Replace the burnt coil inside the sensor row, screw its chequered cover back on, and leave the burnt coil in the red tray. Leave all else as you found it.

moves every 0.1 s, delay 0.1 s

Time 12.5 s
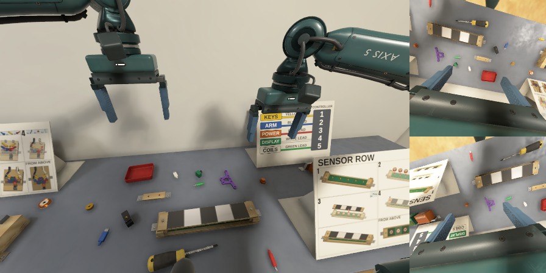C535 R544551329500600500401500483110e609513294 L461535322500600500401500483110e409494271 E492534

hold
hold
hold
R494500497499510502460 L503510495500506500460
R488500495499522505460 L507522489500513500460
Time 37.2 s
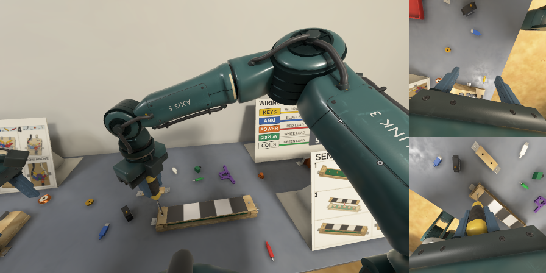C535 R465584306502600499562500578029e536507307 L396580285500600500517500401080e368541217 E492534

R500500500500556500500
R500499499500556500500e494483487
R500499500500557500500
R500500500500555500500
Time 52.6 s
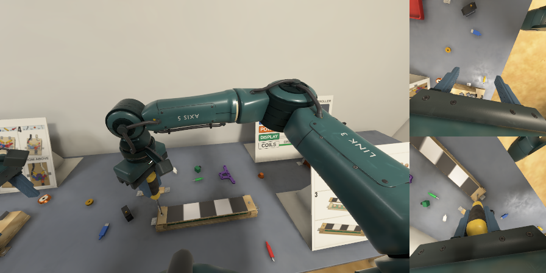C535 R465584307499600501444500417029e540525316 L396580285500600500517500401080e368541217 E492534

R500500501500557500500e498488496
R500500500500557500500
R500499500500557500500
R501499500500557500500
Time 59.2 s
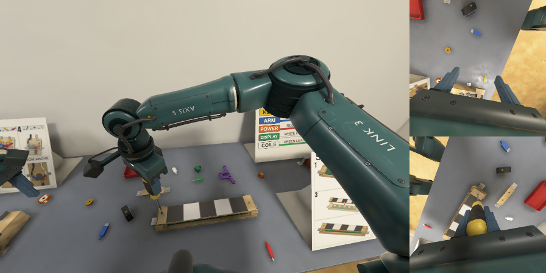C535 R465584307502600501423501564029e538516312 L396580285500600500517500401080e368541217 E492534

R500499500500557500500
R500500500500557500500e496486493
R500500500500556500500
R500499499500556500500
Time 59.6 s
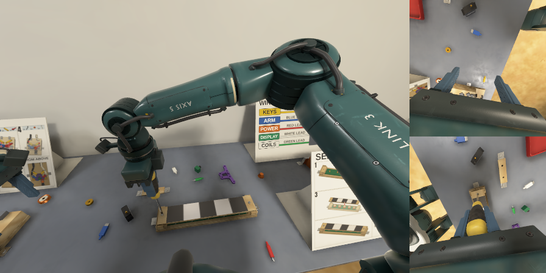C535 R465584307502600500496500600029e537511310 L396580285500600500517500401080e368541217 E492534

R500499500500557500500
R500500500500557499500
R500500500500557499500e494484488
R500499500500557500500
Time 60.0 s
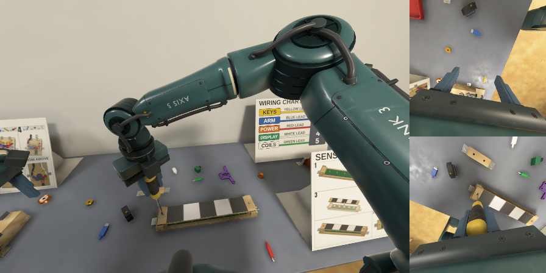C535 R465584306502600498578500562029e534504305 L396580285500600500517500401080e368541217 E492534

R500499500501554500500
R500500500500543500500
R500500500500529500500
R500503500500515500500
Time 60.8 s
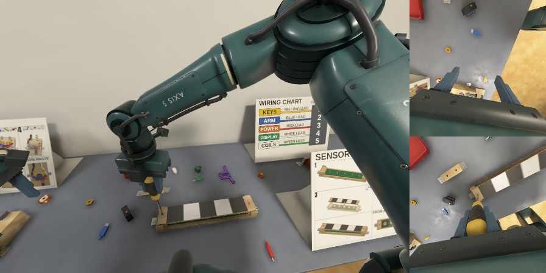C535 R465585307500600498600500499029e533500302 L396580285500600500517500401080e368541217 E492534

R501502500499450500500
R501502500499444500500e505515511
R501502500499442500500
R501503500500442499500
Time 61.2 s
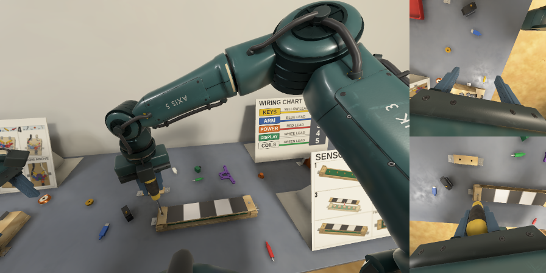C535 R465585307501600499577500564029e535505306 L396580285500600500517500401080e368541217 E492534

R501503500500442499500
R501503500499442499500
R501503500499442499500
R501503500499442499500e503513507
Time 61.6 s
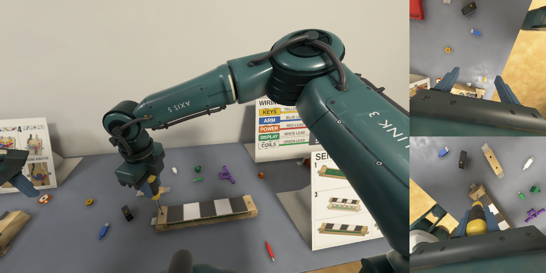C535 R465585307502600500504500600029e536512310 L396580285500600500517500401080e368541217 E492534

R501503500499443500500
R501503500499442500500
R501503500500442500500
R500503500500442500500
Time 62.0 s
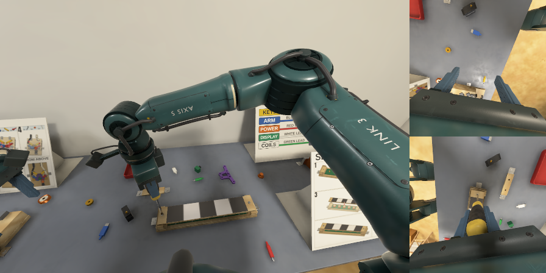C535 R465585307501600501429500570029e538517313 L396580285500600500517500401080e368541217 E492534

R500503500500442499500
R500503501499442499500e502510504
R500503501499443500500
R500503500500443500500
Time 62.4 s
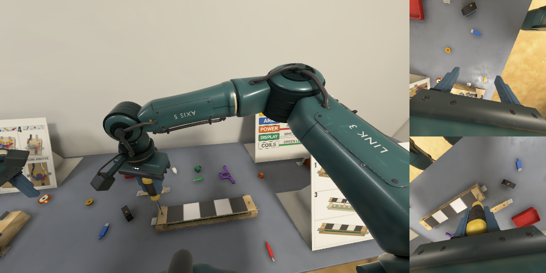C535 R465585307500600501400500494029e539521315 L396580285500600500517500401080e368541217 E492534

R500503499500442500500
R500503500500442500500
R500503500499442500500
R500503500499442500500
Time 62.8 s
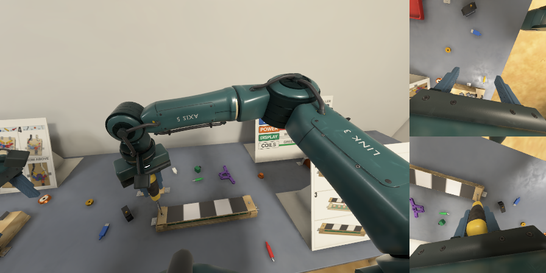C535 R465585307499600501437500423029e540526316 L396580285500600500517500401080e368541217 E492534

R500503500499446500500
R500503500499466500500
R500503499499486500500
hold
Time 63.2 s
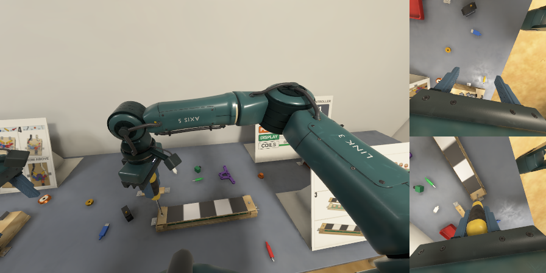C535 R465585307499600500491500400029e540528317 L396580285500600500517500401080e368541217 E492534

hold
R500491500499500500500
R501480500499503500500
R506478501499515500500e508485498
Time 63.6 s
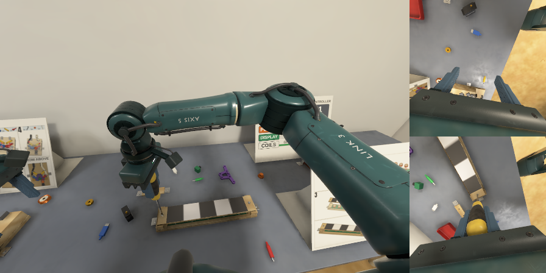C535 R465584307499600500494500400029e540528316 L396580285500600500517500401080e368541217 E492534

R512485502500528500500e513483498
R518493503500540500500
R521498503499548500500
R522500503498551500500
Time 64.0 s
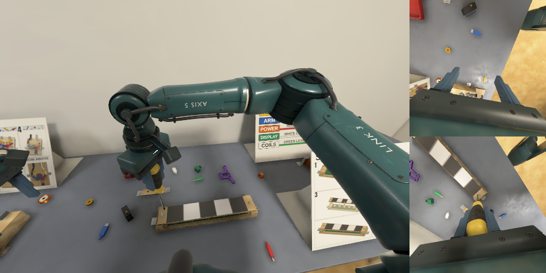C535 R470577308498600500450499414029e547521316 L396580285500600500517500401080e368541217 E492534

R522500503499552500500
R522500503499552500500e521488497
R522501503499552499500e521487496
R522500503499552500500e521489496
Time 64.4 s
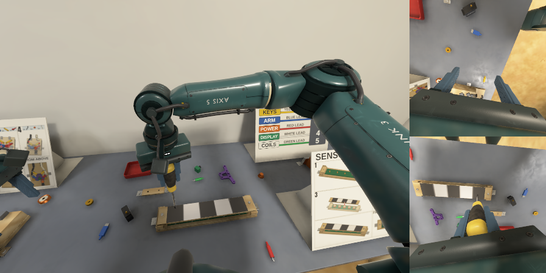C535 R479578309498600500407498463029e554518316 L396580285500600500517500401080e368541217 E492534

R522500503499552500500e521489495
R523500503499552500500e521488494
R523500503499552499500e520488493
R522500503499553500500e520489492
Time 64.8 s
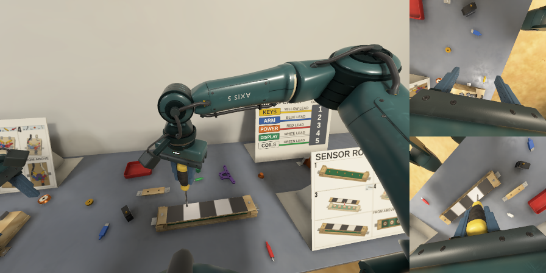C535 R488578311498600500407498538029e563513314 L396580285500600500517500401080e368541217 E492534

R522500504499553500500e520489491
R522500504499552500500e519489491
R522500503499552500500e518489490
R522500503499552500500e518489489
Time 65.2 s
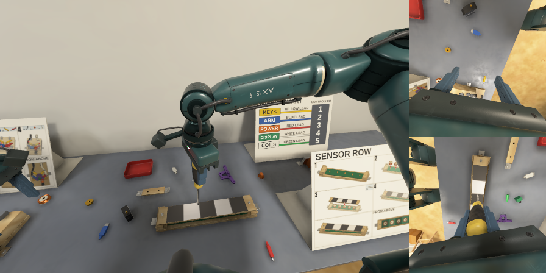C535 R499578312498600500469500595029e574507310 L396580285500600500517500401080e368541217 E492534

R522500503499552500500e517489488
R523500503499552499500e517489488
R522500503499552499500e516489487
R522500503499552500500e515489487
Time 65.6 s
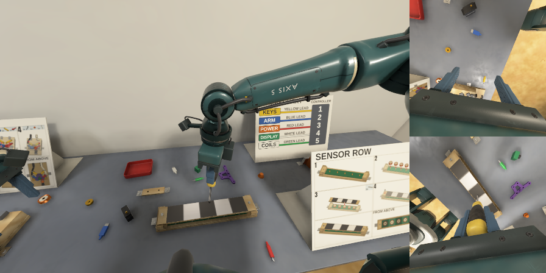C535 R508578314499600500544501590029e581502305 L396580285500600500517500401080e368541217 E492534

R522500503499552500500e515490486
R523500503499552499500e514490486
R522501503499552499500e513490485
R522500503499551500500e514493486
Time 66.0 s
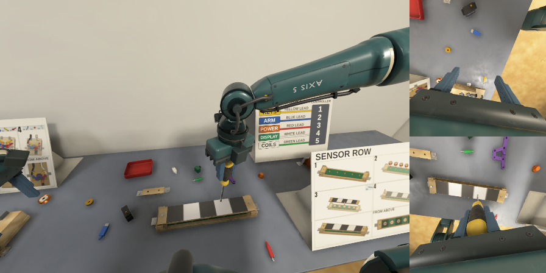C535 R517578316498600500594502534029e588498299 L396580285500600500517500401080e368541217 E492534

R522500503499551500500e519504491
R523500503499552499500e523512495
R522501503499552499500e524516496
R522501503499552499500e522513494
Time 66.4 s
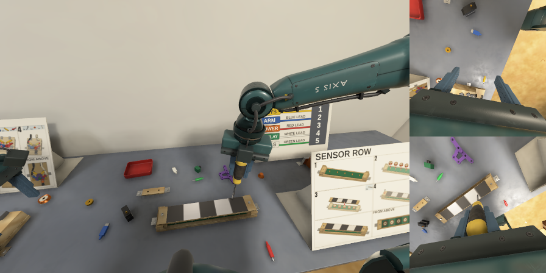C535 R527579317498600500592501460029e597502296 L396580285500600500517500401080e368541217 E492534

R522500503499552500500e521513492
R521500503499551500500e520512491
R520501503499547499500e518513493
R516500502499537499500
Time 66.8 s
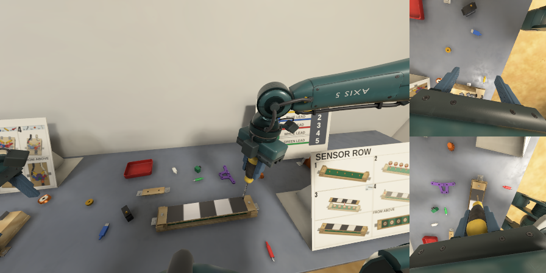C535 R536579319498600499540500408029e606507293 L396580285500600500517500401080e368541217 E492534

R511500501500526500500
R505500500500514500500
hold
R500499501
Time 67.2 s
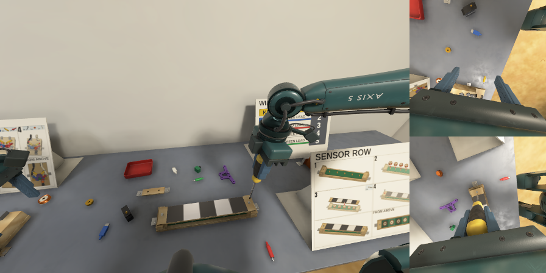C535 R540579319498600500509500400029e608508291 L396580285500600500517500401080e368541217 E492534

hold
R500501500
R502508501500501500500
R504515502500503499500
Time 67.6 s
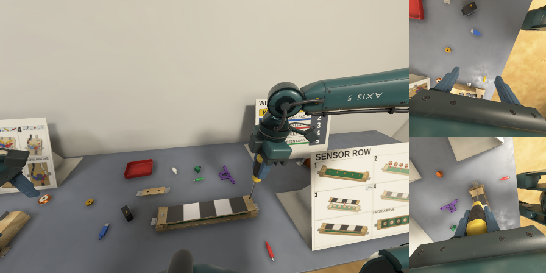C535 R540579320498600500508500400029e608508291 L396580285500600500517500401080e368541217 E492534

R503514502
R501511501
R500508500
R500507500
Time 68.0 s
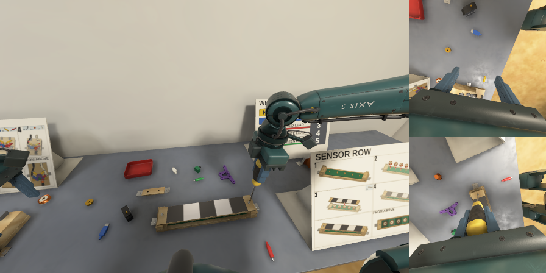C535 R541585320499600500506500400029e608510293 L396580285500600500517500401080e368541217 E492534

R500504500
hold
R501502500
hold
R501502500500499500500
R501503500500493500500
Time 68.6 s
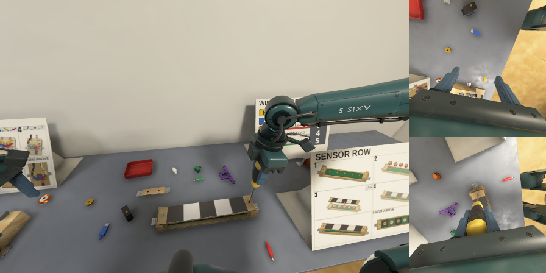C535 R541586320499600500506500400029e608511293 L396580285500600500517500401080e368541218 E492534

R501503500500486499500
R501503500500485499500e502509503
R501503500500485500500
R501503500500471500500
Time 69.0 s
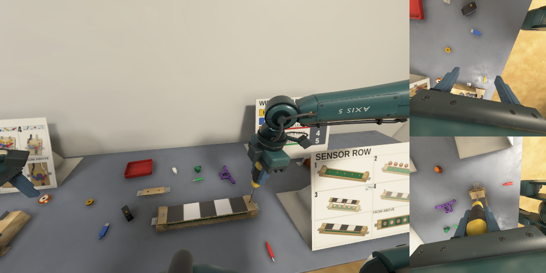C535 R541586320499600499523500403029e609512294 L396580285500600500517500401080e368541218 E492534

R501503500500454499500
R501503500500445499500
R501503500500443499500
R502503500500442500500e499506503
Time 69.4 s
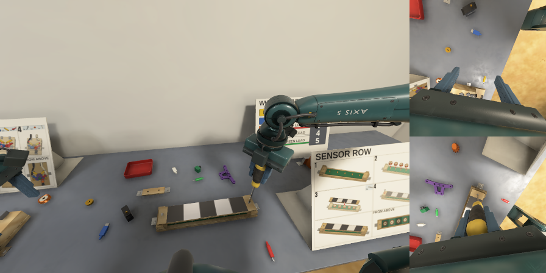C535 R541586320500600499584500445029e610517295 L396580285500600500517500401080e368541218 E492534

R502503501500442500500
R501503501500443499500
R501503501500443499500
R502503500501442499500e499504502
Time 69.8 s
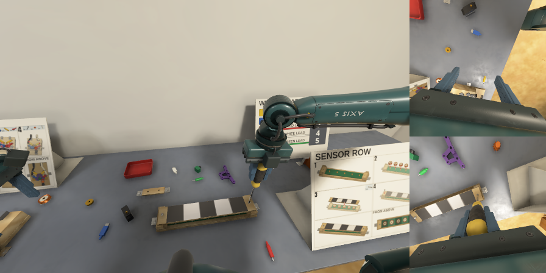C535 R541586320501600498597500525029e610519296 L396580285500600500517500401080e368541218 E492534

R502503500501442500500
R502503501501442499500
R501503502500443499500e500504502
R501503502500443499500
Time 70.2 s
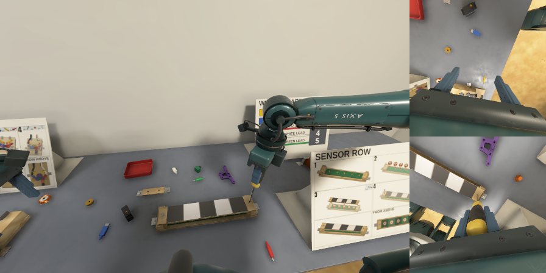C535 R541586320501600499546500589029e611521296 L396580285500600500517500401080e368541218 E492534

R501503501501442499500
R501503501501442500500e502504500
R501503501501443500500
R501503501501443500500
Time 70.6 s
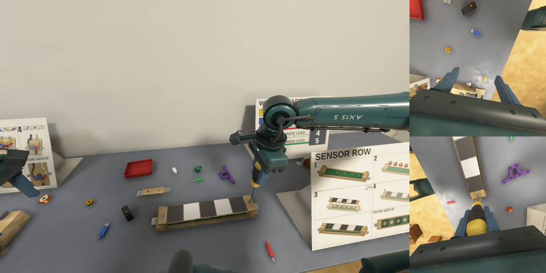C535 R541586320501600500465500594029e611523296 L396580285500600500517500401080e368541218 E492534

R501503501501442500500
R500503501501442500500e502503499
R500503501501443500500
R500503501500443500500
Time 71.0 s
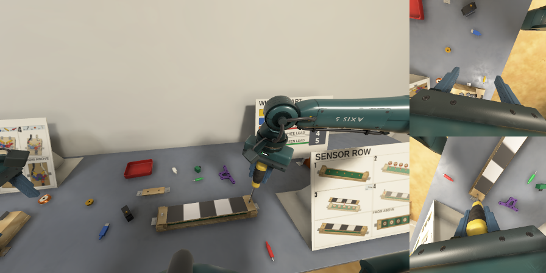C535 R541586320500600501412500547029e612524296 L396580285500600500517500401080e368541218 E492534

R500503501500443500500
R500503501500442500500e501503500
R500503500500442500500
R500503500500443500500
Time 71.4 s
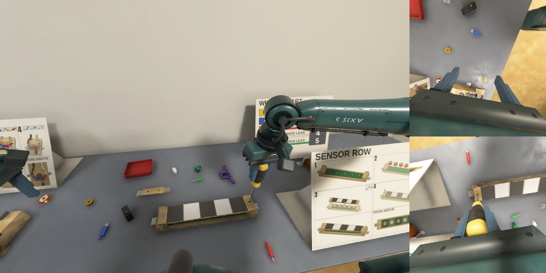C535 R541586321500600501406500466029e612526296 L396580285500600500517500401080e368541218 E492534

R500503500500446500500
R501503500500466500500e502501499
R501503500500487500500
R501503500500497500500
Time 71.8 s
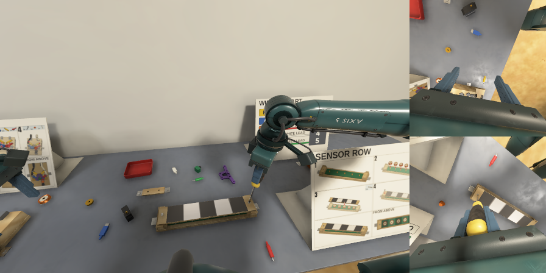C535 R541586320499600501442500418029e613527296 L396580285500600500517500401080e368541218 E492534

hold
hold
R500499500
R500495500500504500500
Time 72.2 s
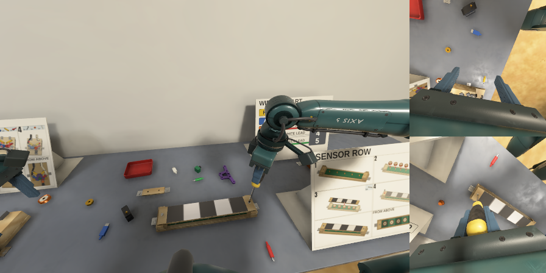C535 R541586320499600500443500418029e613527296 L396580285500600500517500401080e368541218 E492534

R500495500500523500500
R500497501500544500500
R500499501500554500500e499494499
R500499500500556500500
